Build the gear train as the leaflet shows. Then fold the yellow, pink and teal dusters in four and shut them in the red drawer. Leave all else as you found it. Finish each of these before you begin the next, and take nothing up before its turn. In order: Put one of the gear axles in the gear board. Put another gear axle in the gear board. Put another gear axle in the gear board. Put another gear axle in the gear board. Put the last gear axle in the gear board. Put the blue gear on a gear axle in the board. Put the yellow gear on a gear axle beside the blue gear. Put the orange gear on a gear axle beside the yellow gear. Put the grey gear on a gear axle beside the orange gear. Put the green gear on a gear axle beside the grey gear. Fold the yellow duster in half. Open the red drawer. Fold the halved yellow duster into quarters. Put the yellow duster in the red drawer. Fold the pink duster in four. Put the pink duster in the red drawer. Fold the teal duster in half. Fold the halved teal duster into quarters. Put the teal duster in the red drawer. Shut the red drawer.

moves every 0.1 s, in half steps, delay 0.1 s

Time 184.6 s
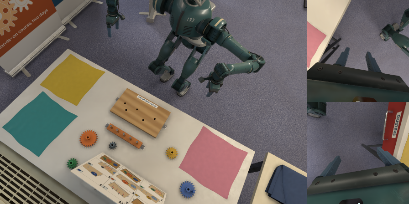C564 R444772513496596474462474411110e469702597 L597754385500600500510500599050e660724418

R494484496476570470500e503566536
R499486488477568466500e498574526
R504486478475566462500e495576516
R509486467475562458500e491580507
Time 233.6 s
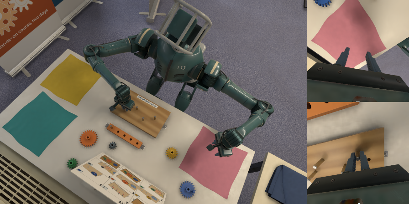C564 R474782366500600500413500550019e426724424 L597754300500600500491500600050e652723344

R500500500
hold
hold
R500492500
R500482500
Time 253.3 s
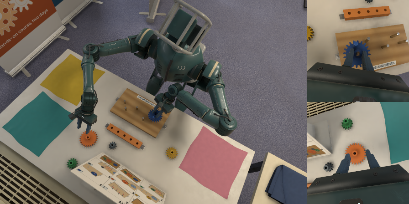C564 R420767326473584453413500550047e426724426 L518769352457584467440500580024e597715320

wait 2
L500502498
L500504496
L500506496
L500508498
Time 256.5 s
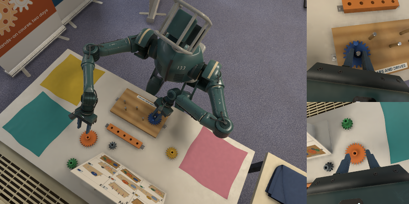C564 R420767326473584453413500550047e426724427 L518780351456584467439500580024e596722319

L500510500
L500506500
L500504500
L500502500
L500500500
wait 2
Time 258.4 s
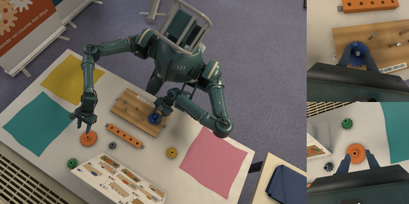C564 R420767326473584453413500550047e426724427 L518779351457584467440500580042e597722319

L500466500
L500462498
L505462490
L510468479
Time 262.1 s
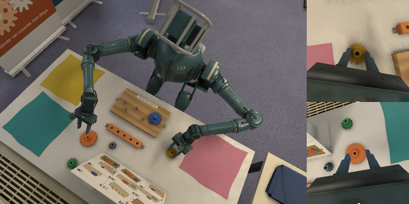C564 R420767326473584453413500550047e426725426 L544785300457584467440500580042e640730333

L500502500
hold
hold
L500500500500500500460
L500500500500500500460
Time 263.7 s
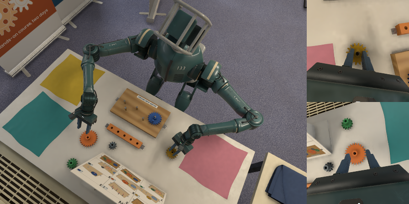C564 R420767326473584453413500550047e426725427 L544783300457584467440500580024e640729333

L493452508
L482448519500502500500
L472446530e483474489
L461448543500502500500
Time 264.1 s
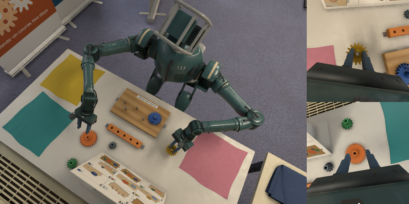C564 R420767326473584453413500550047e426725426 L541772303457584468440500580024e639727332

L452456552500502500500
L445468560500502500500
L443480564
L440490570500502500500
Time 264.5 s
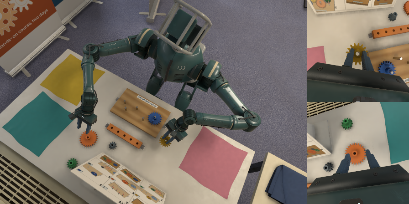C564 R420767326473584453413500550047e426724426 L531764314457584468441500581024e631721328

L438496571e424474476
L438500571
L436500571
L440502570
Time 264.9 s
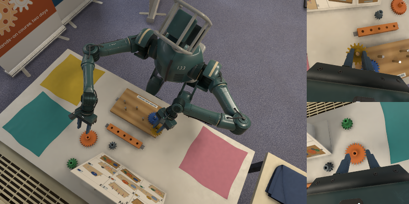C564 R420767326473584453413500550047e426724426 L517763329456584468442501581024e615716322

L443504566
L451506556e422486500
L458510547
L469514536
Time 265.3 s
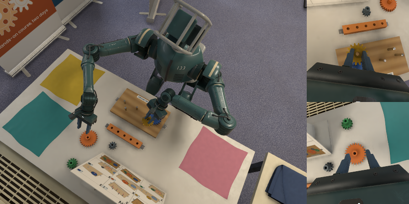C564 R420767326473584453413500550047e426724426 L506764341456584468442501581024e596714321

L476518528
L482518521
L487516517
L491512511
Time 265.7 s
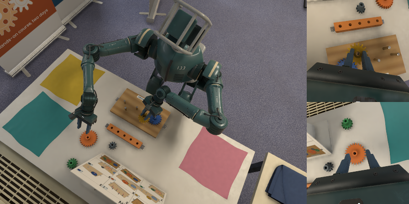C564 R420767326473584453413500550047e426724426 L501767347456584468442500581024e586714321

L493506508
L496502504
hold
hold
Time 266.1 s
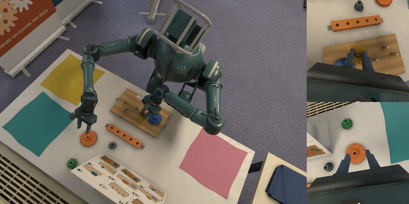C564 R420767326473584453413500550047e426724426 L500769348456584468442500581024e584715321

L500502500
hold
L502504500
L502506500
L502508500
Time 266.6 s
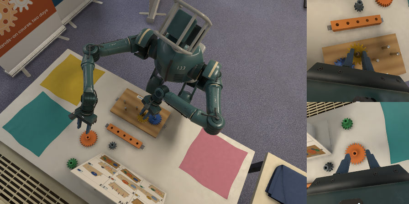C564 R420767326473584453413500550047e426724427 L500769348456584468442500581024e584715321

L500508500
L500508500
L500510500
L500510500
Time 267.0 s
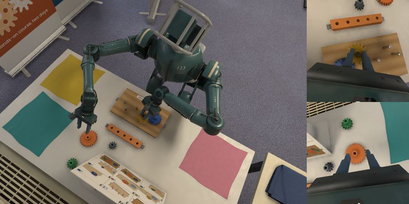C564 R420767326473584453413500550047e426724427 L500771348456584468442500581024e584716321

L500510500
L500508500
hold
L500502500
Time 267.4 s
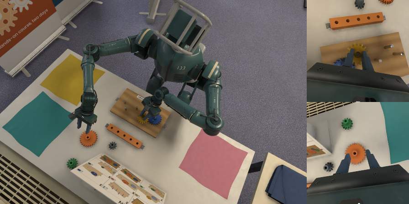C564 R420767326473584453413500550047e426724427 L500773348456584468442500581024e583717321

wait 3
L500502500
L500506500
L500512500
L500516500
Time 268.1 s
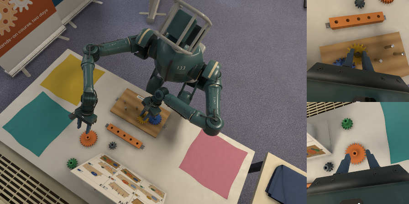C564 R420767326473584453413500550047e426724427 L500774348456584468442500581024e583718321

L500516500
L500514500
L500512500
L500510500
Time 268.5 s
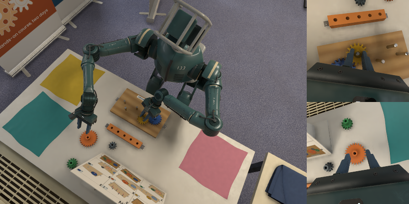C564 R420767326473584453413500550047e426724427 L500777348456584468442500581024e583720321

L500508500e502498498
L500508500
L500508500
L500510500
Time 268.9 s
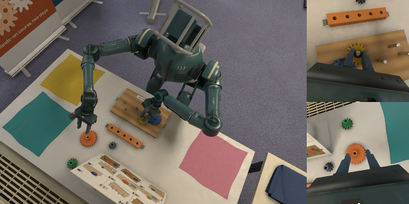C564 R420767326473584453413500550047e426724427 L500779348456584468442500581024e583720321

L500506500
L500508500
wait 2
L500506500
L500504500
L500502500
L500500500
hold
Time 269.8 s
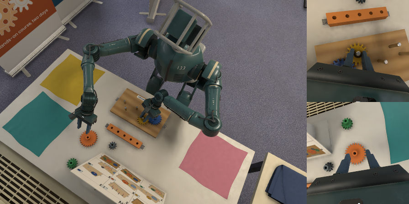C564 R420767326473584453413500550047e426724427 L500780348456584468442501581024e583721321

hold
L500500500502500500518
hold
hold
hold
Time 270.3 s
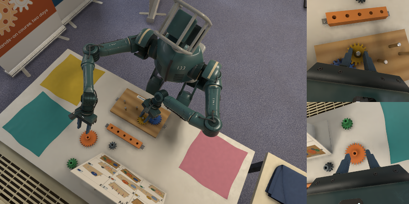C564 R420767326473584453413500550047e426724427 L500780348456584469442500581037e583721320

hold
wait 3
L500496500
R500502498 L500490500
L500480500
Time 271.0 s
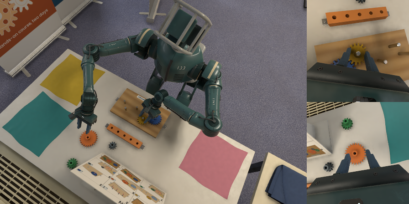C564 R420767326473584453413500550047e426724427 L500779348456584469442500581042e583721320

R500504496 L500474500
R500504496 L500466500
R502506494 L502460500
R502506494 L510456495
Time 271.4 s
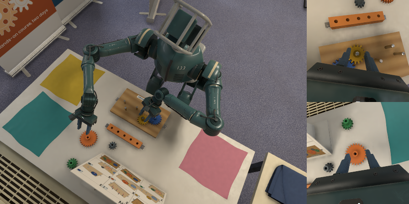C564 R420768325473584453413500550047e426725426 L500773348456584469442500581042e584718321

R502508494 L521458490e530472502
R501508492 L536460479500498498500
R503508492 L548464472
R503508490 L563472465504496496500
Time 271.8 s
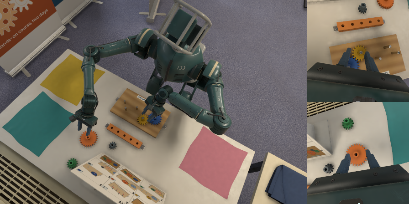C564 R420769324473584453413500550047e426725424 L506764345457584468441500581042e590713321

R503508490 L571478461509494493503
R503508492 L578486458511490489500
R503508492 L579492458513486487500e581502512
R503508492 L579496458515484485500e577500516
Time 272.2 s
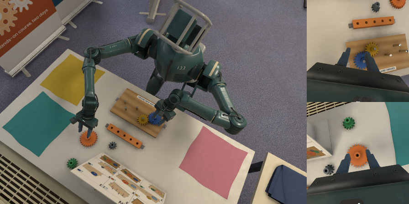C564 R421771322473584453413500550047e427726423 L521760337463589472437498577045e608713322

R503508492 L579496458515486485500
R501510492 L579496458515486485500
R500510494500500500497 L579496458515484485503
R500510496 L579496458513484485500
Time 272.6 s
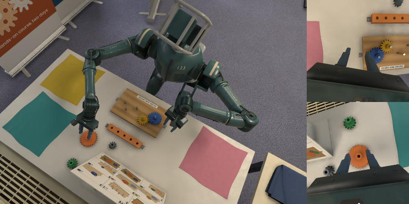C564 R421773320473584453413500550047e428727421 L538759329475595479429497570045e623715326

R502510496 L581494460513486485500
R502510496 L581494458515486485500
R500510498 L581496458515484485500
R500510500 L579496460515484485500
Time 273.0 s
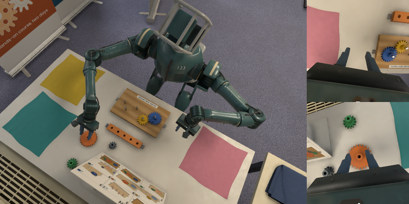C564 R421775319473584453413500550044e428728420 L555758320487598488421497561048e635718331

R500508500 L577494462515486485500
R500506500 L571494465513488487500
R500506500 L558496470509488489500e519502514
L542498479507492492500e513496511
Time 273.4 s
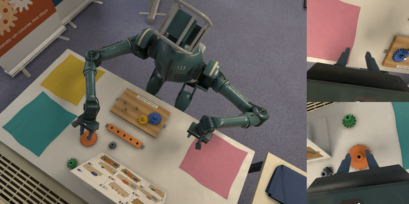C564 R421777319473584453413500550044e428728420 L571757313497600497415499553048e642720335

R500502500 L525498486504496494500
L513500493502498496500
hold
hold
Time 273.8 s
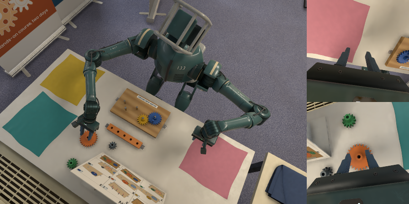C564 R421777319473584453413500550044e428729420 L576757310500600500414500550048e644720336

hold
R500504500
R502508500
R502514500
R502518500500500500497
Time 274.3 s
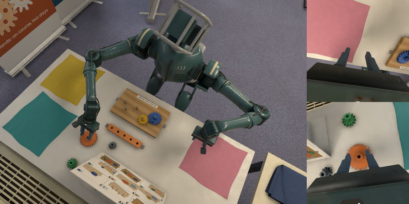C564 R422778319473584453413500550044e428729420 L576757310500600500413500550048e644720336

R500524500
R500524498
R500524500
R500522500
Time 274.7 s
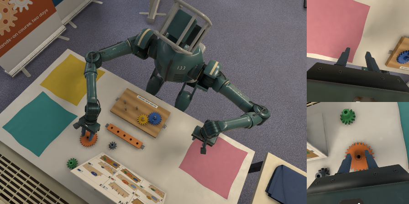C564 R422783319473584453413500550041e428731420 L576757310500600500413500550048e644720336

R500516500
R500508500
R500504500
hold
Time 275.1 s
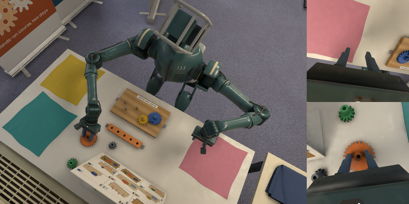C564 R422786319473584453413500550041e428732420 L576757310500600500413500550048e644720336

hold
hold
R500500500500500500460
hold
hold
